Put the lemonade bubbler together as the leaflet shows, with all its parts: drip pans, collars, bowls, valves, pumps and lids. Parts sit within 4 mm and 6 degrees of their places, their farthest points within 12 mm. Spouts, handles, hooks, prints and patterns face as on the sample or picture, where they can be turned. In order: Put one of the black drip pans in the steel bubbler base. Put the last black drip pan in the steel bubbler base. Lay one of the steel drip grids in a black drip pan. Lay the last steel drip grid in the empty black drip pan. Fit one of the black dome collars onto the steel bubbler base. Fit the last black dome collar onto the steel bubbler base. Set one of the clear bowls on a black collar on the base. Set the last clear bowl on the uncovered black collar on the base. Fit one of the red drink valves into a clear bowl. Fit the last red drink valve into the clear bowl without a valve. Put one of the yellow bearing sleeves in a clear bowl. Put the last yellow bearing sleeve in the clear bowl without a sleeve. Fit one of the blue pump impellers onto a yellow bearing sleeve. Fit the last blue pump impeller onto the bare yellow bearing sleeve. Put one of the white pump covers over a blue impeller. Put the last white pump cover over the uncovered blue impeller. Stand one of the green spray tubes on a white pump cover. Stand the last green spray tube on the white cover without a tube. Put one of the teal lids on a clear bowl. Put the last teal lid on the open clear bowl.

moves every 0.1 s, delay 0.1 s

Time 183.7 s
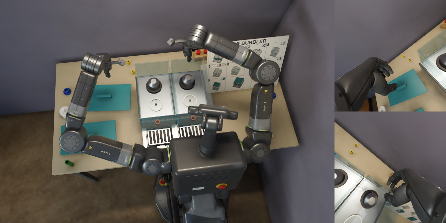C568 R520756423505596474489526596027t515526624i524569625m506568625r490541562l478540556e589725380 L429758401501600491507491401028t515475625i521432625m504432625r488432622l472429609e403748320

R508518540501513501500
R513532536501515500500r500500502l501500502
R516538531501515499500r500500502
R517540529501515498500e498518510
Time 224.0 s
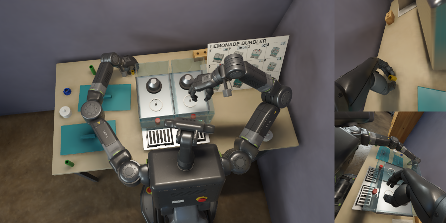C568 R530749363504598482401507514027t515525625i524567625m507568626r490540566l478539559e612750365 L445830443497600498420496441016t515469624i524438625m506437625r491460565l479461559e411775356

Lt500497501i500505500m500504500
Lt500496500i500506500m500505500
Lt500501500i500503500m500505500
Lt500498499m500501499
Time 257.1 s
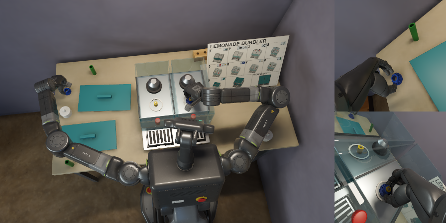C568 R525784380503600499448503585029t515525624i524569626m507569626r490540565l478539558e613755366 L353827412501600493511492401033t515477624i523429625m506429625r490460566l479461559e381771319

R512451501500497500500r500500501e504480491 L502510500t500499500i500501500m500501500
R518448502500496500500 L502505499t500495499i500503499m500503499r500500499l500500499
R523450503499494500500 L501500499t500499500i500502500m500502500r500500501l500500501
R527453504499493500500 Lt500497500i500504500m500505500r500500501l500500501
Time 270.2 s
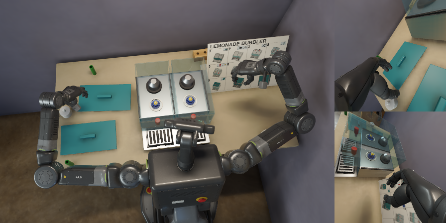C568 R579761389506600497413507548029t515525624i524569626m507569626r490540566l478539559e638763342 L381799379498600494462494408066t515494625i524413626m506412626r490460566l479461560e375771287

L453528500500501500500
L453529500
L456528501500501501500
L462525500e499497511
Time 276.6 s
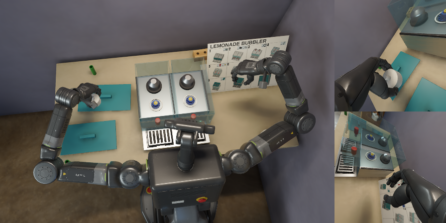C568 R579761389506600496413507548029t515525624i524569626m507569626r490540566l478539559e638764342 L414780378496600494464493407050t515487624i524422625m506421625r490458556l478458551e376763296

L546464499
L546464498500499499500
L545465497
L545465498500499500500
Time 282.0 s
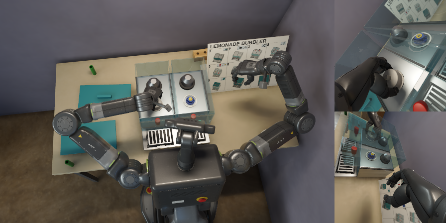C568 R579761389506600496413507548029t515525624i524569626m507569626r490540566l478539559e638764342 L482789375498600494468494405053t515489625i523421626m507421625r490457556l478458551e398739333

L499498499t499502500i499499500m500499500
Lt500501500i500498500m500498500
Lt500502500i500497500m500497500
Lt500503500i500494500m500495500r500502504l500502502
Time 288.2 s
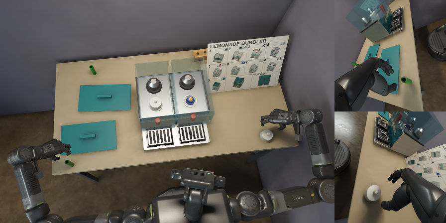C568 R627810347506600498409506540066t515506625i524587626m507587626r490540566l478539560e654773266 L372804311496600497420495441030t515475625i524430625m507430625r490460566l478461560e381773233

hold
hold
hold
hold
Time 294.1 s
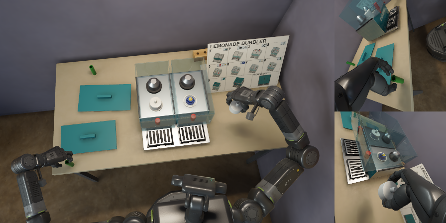C568 R567764364506600496428507569051t515512624i524578625m506579625r490542556l478542551e630762308 L372811308496600497420494441030t515475625i524430625m507430625r490460566l478461560e381774229

R461461511501507500500
R458466512501508501500e460469521
R456472513501508500500
R452481515501508500500
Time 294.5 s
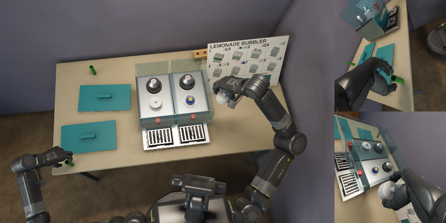C568 R551752370505600496435507576051t515512624i524578625m506579625r490542556l478542551e614750318 L372811308496600497420494441030t515475625i524430625m507430625r490460566l478461560e381774229

R450494516500508500500
R454512514501508501500
R463528511501507500500
R474542508501505500500e492517508
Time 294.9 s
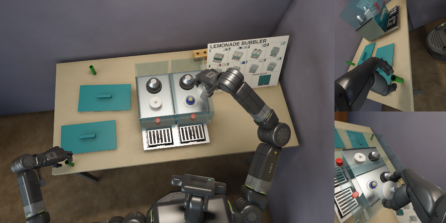C568 R530758377505600495445507583051t515513624i524578625m506579625r490542556l478542551e599748324 L372811308496600497420494441030t515475625i524430625m507430625r490460566l478461560e381774229

R481548505501503501500
R486545504500502501500
R488538503500502500500
R493525501
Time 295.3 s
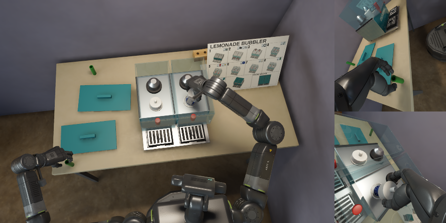C568 R524776379505600495448507585051t515512624i524578625m506579625r490542556l478542551e599757327 L372811308496600497420494441030t515475625i524430625m507430625r490460566l478461560e381774229

R498515499
R501506499
hold
hold
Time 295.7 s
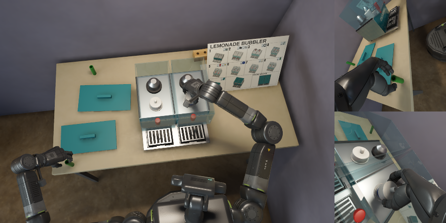C568 R523779379505600496448506585051t515512624i524578625m506579625r490542556l478542551e599759327 L372811308496600497420494441030t515475625i524430625m507430625r490460566l478461560e381774228

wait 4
R502498499
hold
hold
hold
R501502501498500499500
R500506502495500497500
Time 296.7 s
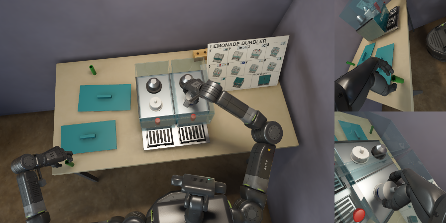C568 R524780379506600493448509585051t515512624i524578625m506579625r490542556l478542551e599759327 L372811308496600497420494441030t515475625i524430625m507430625r490460566l478461560e381774229

R499511503492500495500
R499513504491500493500
R500511503492500494500
R501507502495500496500
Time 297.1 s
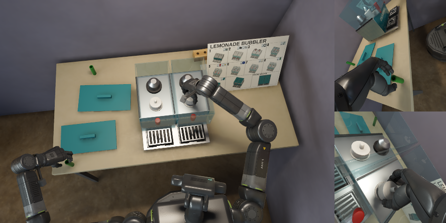C568 R523784380514597483449522583051t515512624i524578625m506579625r490542556l478542551e592759329 L372811308496600497420494441030t515475625i524430625m507430625r490460566l478461560e381774229

R501506500497500498500
R501506500
R500504500502500501500
R500502500505500503500
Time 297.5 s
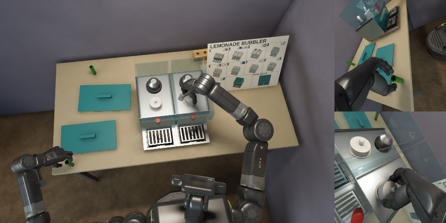C568 R523787381515597481450524583051t515513624i524578625m506579625r490542556l478542551e591760329 L372811308496600497420494441030t515475625i524430625m507430625r490460566l478461560e381774228

R501501498509500505500e516504497
R502501495511500507500
R502501494509500506500
R501502494506500504500
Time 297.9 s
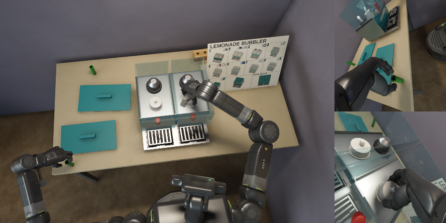C568 R523788380507600495448508585051t515512624i524577625m506579625r490542556l478542551e599763328 L372811308496600497420494441030t515475625i524430625m507430625r490460566l478461560e381774228

R502501496503500502500
R504499498
hold
R502499500
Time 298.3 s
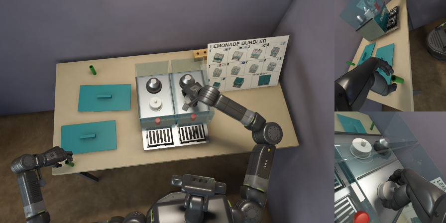C568 R524789379506600497448506585051t515512624i524577625m506579625r490542556l478542551e601764327 L372811308496600497420494441030t515475625i524430625m507430625r490460566l478461560e381774229

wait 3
R501498499t501507500i500497500m500497499
Rt500501500i500500501m500499500
Rt500499500i500501500m500501500
R501498499t500499500i500501500m500502500
Rt500498500i500502499m500502500
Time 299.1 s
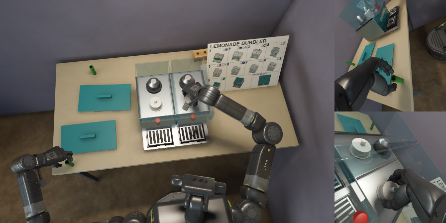C568 R524788380506600496448506585055t515510625i524579626m507581626r490542556l478542551e601764327 L372811308496600497420494441030t515475625i524430625m507430625r490460566l478461560e381774229

Rt500497500i500503500m500503500
Rt500496500i500506500m500504500r500500503l501498502
Rt500499500r500499503l500499503
Rr500498507l501498506
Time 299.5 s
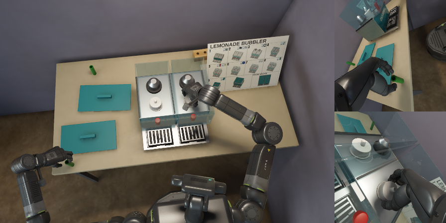C568 R524788380506600496448506585062t515507625i524584626m507585626r490542558l478541553e601763327 L372811308496600497420494441030t515475625i524430625m507430625r490460566l478461560e381774229

R501494499r500499505l500499503 L501502500
R501486499r500500504 L501509501
R503472498r500500502l500500502 L501519501
R507459495500498501500r500500502 L501528500
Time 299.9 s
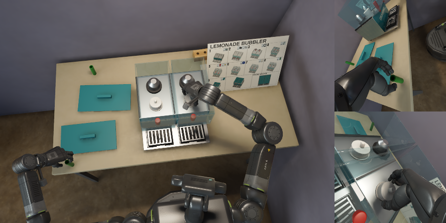C568 R524783379506600496448506585062t515508625i524585626m507585625r490540564l478540556e600761327 L372816309496600497420494441030t515475625i524430625m507430625r490460566l478461560e381774228

R514450491500497500500r500500502e502475494 L501528499
R520447487500496500500l501500501e506475492 L501520499
R526449484500494500500r500500501l501500501e511478490 L501511499t500498500
R531457481499493500500e515483489 L501505499t500494499i500502500m500502500r500500499l500500499
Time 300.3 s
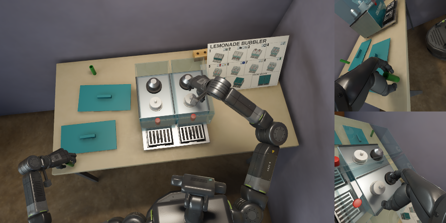C568 R533760374506600497442506581062t515508625i524585626m507585625r490540566l479540559e603751324 L372826309496600497420494441029t515474625i524430625m507430625r490460566l478461560e381774228

R538467477499492500500l500499501 L501501500t500497500r499500500l501500500
R544480472499490501500 Lt500495500i500505500m500505500
R549493470499488501500 Li500505500m500505500
R550498469499488500500 Lt500496500i500505500m500505500
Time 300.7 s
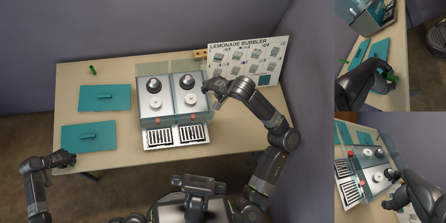C568 R551753362505600497430506571062t515508625i524585626m507585625r490540566l478539559e616751317 L372826309496600497420494441019t515469624i524436625m507436625r489460566l479461560e381774228

R550502468499488500500 Lt500496500i500505500m500505500r501500500
R549505468499488500500 Lt500499500i500501500m500501500
R549507469499488500500e536516472 Lt500495498i499502499m500501499r500500499l500500499
R549508470499489500500e534514469 Lt501490497i499503498m499503498r500500497l500500497
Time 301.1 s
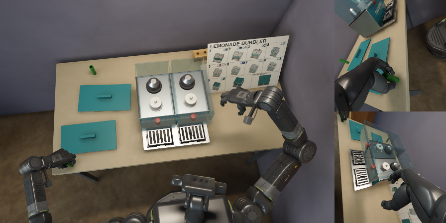C568 R568754350506600497420506560062t515508625i524585626m507585625r490540566l478539559e632758306 L372826309496600497420495441017t515469625i524437626m507437625r490460566l479461559e381774228

R546509472498489500500e530514469 Ll501500497
R540509475498490500500 Li499505499m500504499r500500497
R529508481499493500500 L501497500r500500497l501499497
R515509490 L501494499t500493498r500500497
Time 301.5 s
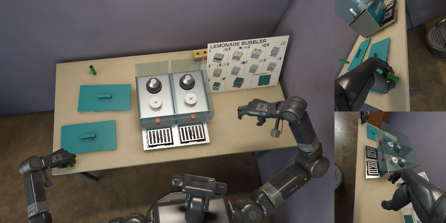C568 R585758340506600497413507549062t515508625i524585626m507585625r490540566l478539559e642763294 L372826309496600497420494441016t515468624i523437625m506437625r490460562l479461556e381774228

R506507496 L500489500r500500497l500500498
L500486499r500500497l500500498
R501500499 L501486499
L501490499
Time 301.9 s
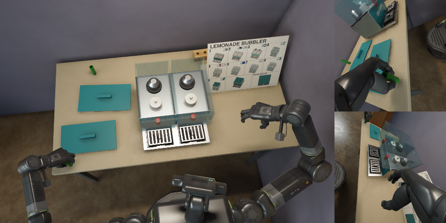C568 R586760339506600497413507548062t515508625i524585626m507585625r490540566l478539559e644764292 L372821309496600497420495441016t515468624i523437625m506437625r491460559l479460553e381774228

L500494500t500492498r499499498l500499499
hold
L501498499
Lr500499499l500499499
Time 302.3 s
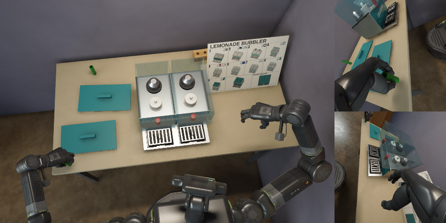C568 R586760339506600497413507548062t515508625i524585626m507585625r490540566l478539559e644764292 L372820309496600497420494441016t515468624i523437625m506437625r490459557l479459552e381774228

hold
L501498500t501490497i500506498m500505498r500498499
L506494503500499500500t502483494i499509497m499508496r500499500
L514488507500498500500t502478492i498511496m499510495r500499500
L525478514501496500500
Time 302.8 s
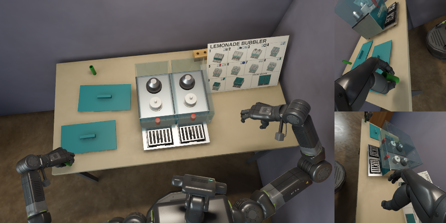C568 R586760339506600497413507548062t515508625i524585626m507585625r490540566l478539559e644764292 L373819310496600496420494440014t515467624i524438625m506438625r490458556l478458551e381774229

L533470520501495500500m500510496
L538466523500494500500
L540466523500494500500
L540465524500494500500
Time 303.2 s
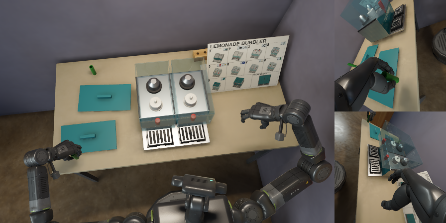C568 R586760339506600497413507548062t515508625i524585626m507585625r490540566l478539559e644764292 L389805319496600497426495433014t515467624i523438625m506438625r490457556l478458551e381772233

L540465524500494499500
L540465523500493499500
L541465523501493500500
Re501500500 L540465523501493500500e503483530
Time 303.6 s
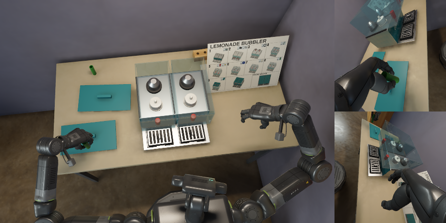C568 R586760339506600497413507548062t515508625i524585626m507585625r490540566l478539559e644764292 L404793328497600496431495427014t515467624i523438625m506438625r490457556l478458551e381769244

L540465524500494500500
L540464524500494500500
L540466523500494499500
L539466523501493499500
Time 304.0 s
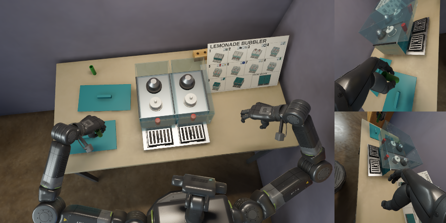C568 R586760339506600497413507548062t515508625i524585626m507585625r490540566l478539559e644764292 L423777339497600496439495421014t515467624i523438625m506438625r490457556l478458551e384760258

R500499499 L539465523501493500500
L539465523501494500500e519472533
L539465523500494500500
L540465523500493500500
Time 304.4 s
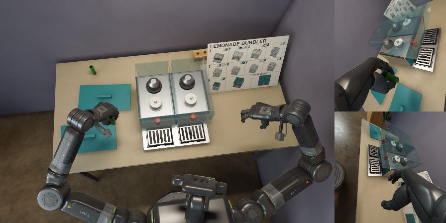C568 R586760339506600497413507548062t515508625i524585626m507585625r490540566l478539559e644764292 L440762349498600496447495415014t515467624i523438625m506438625r490457556l478458551e393749273

L540466523501493500500
L539466523501494500500
L540469524501494500500e536472528
L542481525501493500500
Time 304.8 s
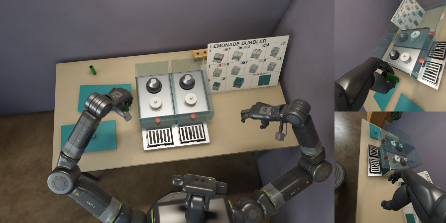C568 R586760339506600497413507548062t515508625i524585626m507585625r490540566l478539559e644764292 L457749360498600496455495411014t515467624i523438625m506438625r490457556l478458551e406737286

L544497526501493500500
L541518524500493500500
L535533522501494500500
L528536517501495499500e512508515
